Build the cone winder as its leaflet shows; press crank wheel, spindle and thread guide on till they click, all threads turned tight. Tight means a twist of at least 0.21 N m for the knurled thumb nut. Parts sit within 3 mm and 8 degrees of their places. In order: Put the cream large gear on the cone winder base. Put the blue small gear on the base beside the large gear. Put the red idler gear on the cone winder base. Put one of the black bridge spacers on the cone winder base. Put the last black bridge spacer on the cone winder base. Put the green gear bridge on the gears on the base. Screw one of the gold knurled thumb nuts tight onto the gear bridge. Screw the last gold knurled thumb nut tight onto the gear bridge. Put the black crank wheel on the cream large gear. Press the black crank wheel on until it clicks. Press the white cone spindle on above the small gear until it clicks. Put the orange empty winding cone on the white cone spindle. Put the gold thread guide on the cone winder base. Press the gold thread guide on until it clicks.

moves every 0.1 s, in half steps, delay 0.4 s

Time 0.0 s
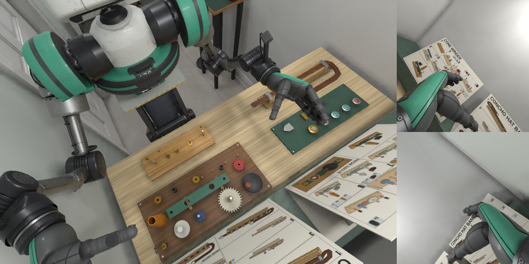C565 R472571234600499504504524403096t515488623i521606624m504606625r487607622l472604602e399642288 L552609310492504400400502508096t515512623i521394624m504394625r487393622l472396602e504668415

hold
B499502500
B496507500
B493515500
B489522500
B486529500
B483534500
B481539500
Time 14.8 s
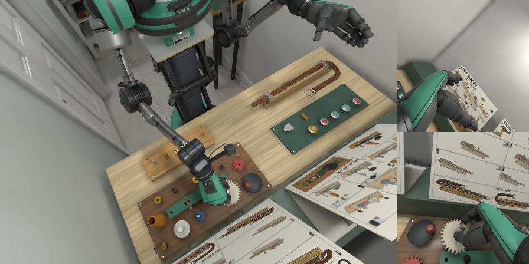C565 R509668274535593507520500402006t520531624i515560626m506545563r490541557l478541551e427643353 L584596360491504400400502509096t515512623i521394624m504394625r487393622l472396602e519658448

R443500589
R443500587504498503500
R443500587e428504558
R444502585
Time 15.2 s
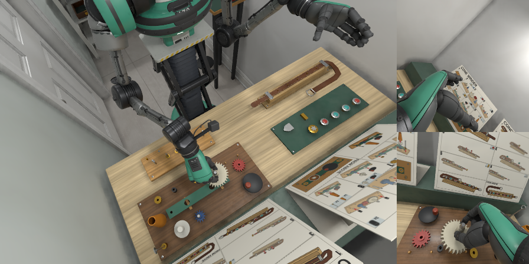C565 R498665290536593506520499402005t520533624i516561626m506545563r490543556l478542551e414650363 L584596360491504400400502509096t515512623i521394624m504394625r487393622l472396602e519658448

R446504582
R454506571t498521492
R466510555
R477512536
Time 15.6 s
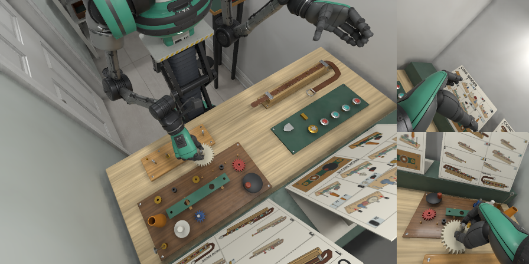C565 R486664308535594507520500402005t519533624i515560626m506545563r490543556l478542551e400653376 L584596360491504400400502509096t515512623i521394624m504394625r487393622l472396602e519658448

R489512518
R495508507
R498504502
hold
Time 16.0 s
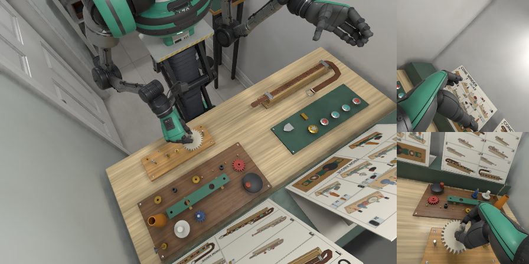C565 R476666323534594507520500402005t518532624i516560626m506545563r490543556l478542551e388651389 L584596361491504400400502509096t515512623i521394624m504394625r487393622l472396602e519658448

hold
R500500500496496501500
R496504499489488502500
R494508501487486502500
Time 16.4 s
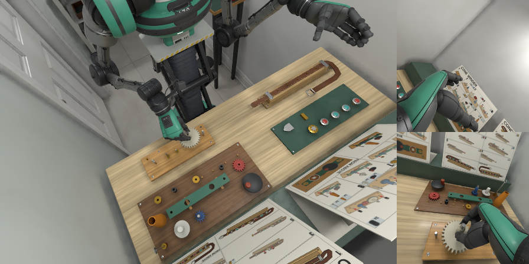C565 R474668325534594508520501402005t517532624i516561626m506545563r490543556l478542551e385650392 L584596360491504400400502509096t515512623i521394624m504394625r487393622l472396602e519658448

R496508501492492501500
R500510500
R500510500
R500510500
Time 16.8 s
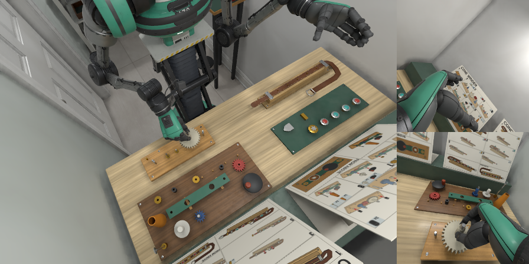C565 R474668325533594506524497403005t517532624i516561626m506545563r490543556l478542551e384649392 L584596360491504400400502509096t515512623i521394624m504394625r487393622l472396602e519658448

R500510500
R500510500
R500510500
R500510502
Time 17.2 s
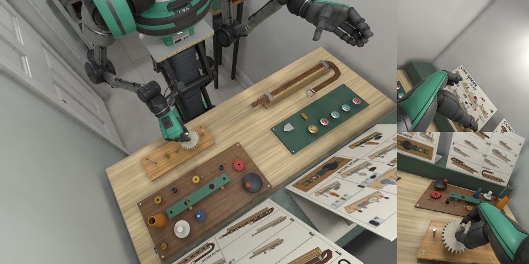C565 R473670325533594503527494404005t517532624i516560626m506545563r490543556l478542551e381648393 L584596360492504400400502509096t515512623i521394624m504394625r487393622l472396602e519658448

R500510502t499521492i504476489
R500510500
R500510500
R500510498t505521493i498478490
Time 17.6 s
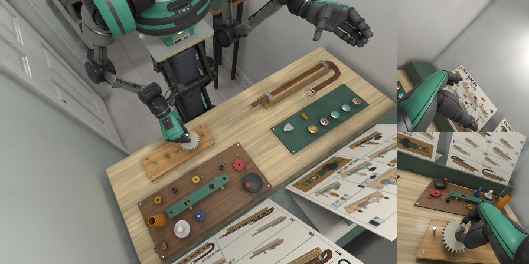C565 R473673325533594503527494404005t517532624i516561626m506545563r490543556l478542551e381648394 L584596360491504400400502509096t515512623i521394624m504394625r487393622l472396602e519658448

R500510498t510520493
R500510498
R500510498t512520494i495479490
R502510498t513519493i495478489
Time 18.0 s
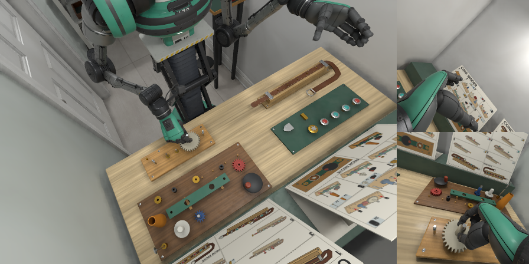C565 R473675325533594503527494404003t509534623i523558625m506545563r490543556l478542551e381648395 L584596360491504400400502509096t515512623i521394624m504394625r487393622l472396602e519658448

R500510500
R498510500t512522492i500477490
Rt507523492i502479491
R498498502t502522492
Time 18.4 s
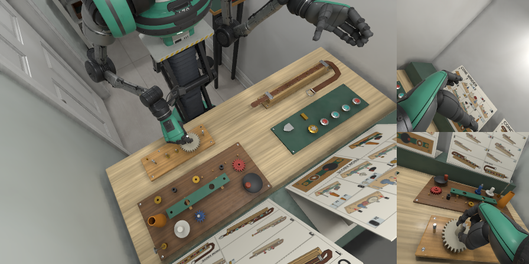C565 R473677325532595504527494404002t510534623i524558625m506545563r490543556l478542551e381648396 L584596360491504400400502509096t515512623i521394624m504394625r487393622l472396602e519658448

hold
Rt499521492i499477489
hold
hold
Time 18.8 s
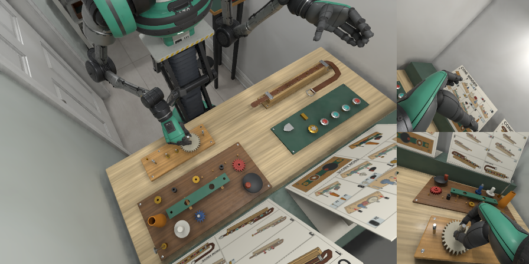C565 R473679324533594503527493404004t522532624i516559625m506545563r490543556l478542551e381648396 L584596360492504400400502509096t515512623i521394624m504394625r487393622l472396602e519658448

Rt503521492i502478490
Rt501511497i501489496
R495500503t499500500i501500500
Rt499499500i502501500
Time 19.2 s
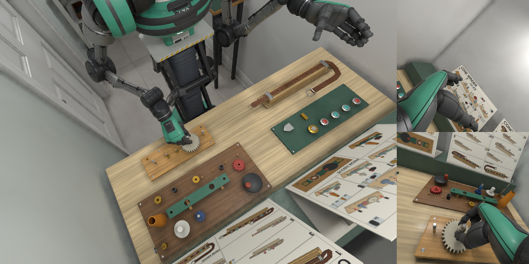C565 R473678325533594503527494404004t519533624i518559625m506545563r490543556l478542551e382649396 L584596360492504400400502509096t515512623i521394624m504394625r487393622l472396602e519658448

Rt499499500i501501500
Rt499498500i501501500
R500500500t499497500i500501500
Rt498493500i500507500m500499504r500498504l500499503
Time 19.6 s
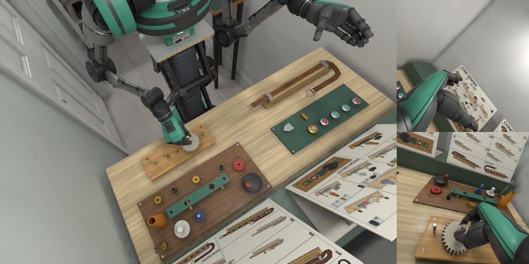C565 R473678325533594503527494404006t520532624i516560625m506545563r490543556l478542551e381649396 L584596360492504400400502509096t515512623i521394624m504394625r487393622l472396602e519658448

Rt497495500i498508499m500498507r500499503
Rt497497500i498505500m500498507r500498507l501498506
Rm500500506r500500504
R500492500t498499500m500501504r500500504l500500503
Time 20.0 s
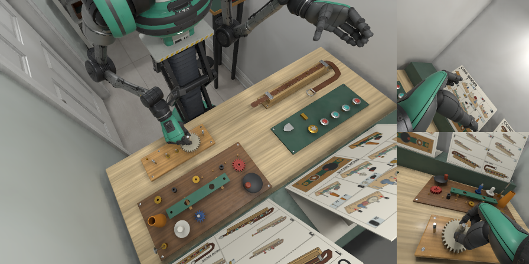C565 R473678325533594503527494404009t519530624i518563626m506545563r490543556l478542551e381648396 L584596360491504400400502509096t515512623i521394624m504394625r487393622l472396602e519658448

R500480500m500500502r500500502l500500502
R501466496t499500500m500500502r500500502
R502452488500502500500
R503446470500506500500t500498500i500502500m500501501r500499501l501500501
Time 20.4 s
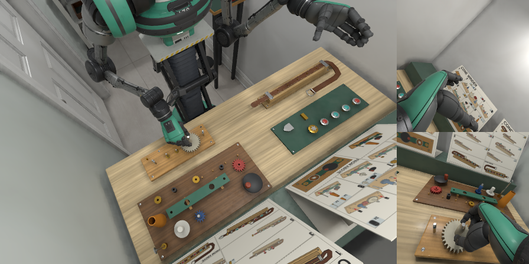C565 R473678325533594503527494404017t516525624i516570626m506543571r490541562l479539557e381648396 L584596360491504400400502509096t515512623i521394624m504394625r487393622l472396602e519658448

R505450450500512500500r500499501
R507466428502518500500t500498500
R509482408502522498500r500500501
R511494398502526498500
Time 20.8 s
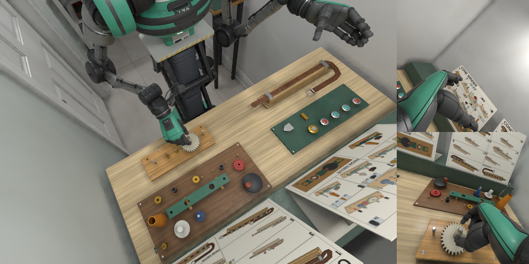C565 R473672324533594503527494404017t515524624i516570626m506543574r490541565l478539559e382649393 L584596360492504400400502509096t515512623i521394624m504394625r487393622l472396602e519658448

R511498394502526498500
R512498392502528498500
R510500392500528500500e558490438
R510500392500528500500
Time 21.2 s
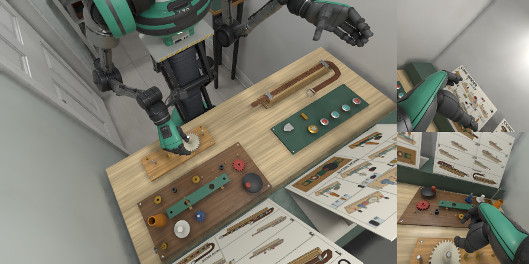C565 R475664310533594500515495401021t515522624i516572626m506544574r490540566l479539559e391652383 L584596360492504400400502509096t515512623i521394624m504394625r487393622l472396602e519658448

R510500392500528498500
R511502396500526498500
R510506404500524500500
R507512420500522500500
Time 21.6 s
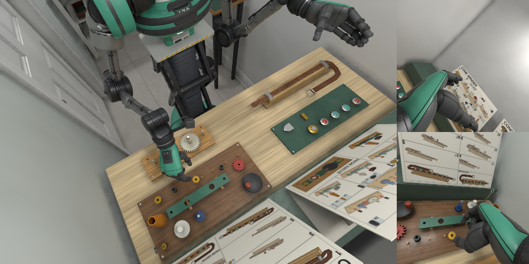C565 R477664287534594496496498400021t515522624i516572626m506544574r490540566l479539559e405651369 L584596360492504400400502509096t515512623i521394624m504394625r487393622l472396602e519658448

R505518440498516500500
R503522464498510500500
R501520484
R499514496498502500500
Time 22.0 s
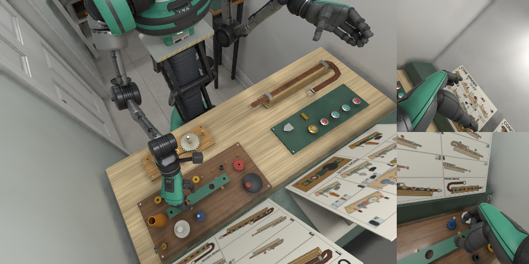C565 R480665265534594492477500403021t515522624i516572626m506544574r490540566l479539559e418646357 L584596360492504400400502508096t515512623i521394624m504394625r487393622l472396602e519658448

hold
R500502500
hold
hold
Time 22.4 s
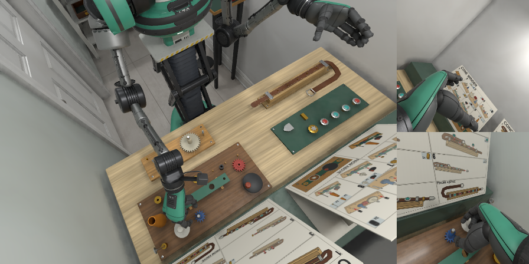C565 R481669256534594490470500405021t515522624i516572626m506544574r490540566l479539559e423643353 L584596360492504400400502509096t515512623i521394624m504394625r487393622l472396602e519658448

R502510498
R507522497
R511534496
R513542494500502500500
R513542494
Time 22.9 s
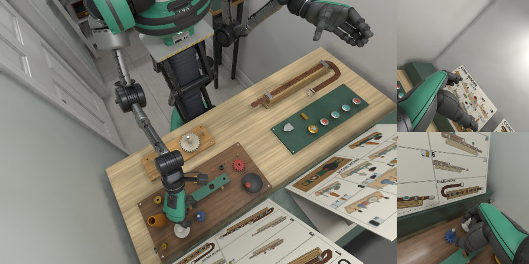C565 R481670256534594489469500405021t515522624i516572626m506544574r490540566l479539559e423643353 L584596360492504400400502509096t515512623i521394624m504394625r487393622l472396602e519658448

R511536494t500503500i499496500
R509524498t500505500i499494500
R504512499t500505500i500493499
Rt500504500i501493499
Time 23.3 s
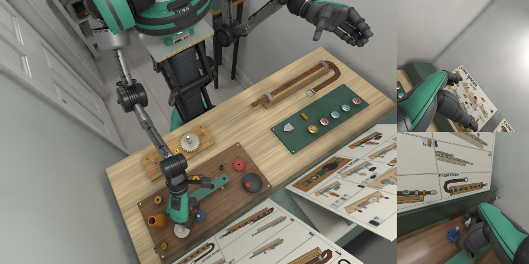C565 R483676255534594489469500405021t515522624i516572626m506544574r490540566l479539559e426643354 L584596360492504400400502509096t515512623i521394624m504394625r487393622l472396602e519658448

R500500500t500504500i501494500
Rt500504500i500496500
Rt500504500i500496500
Rt500503499i500496499
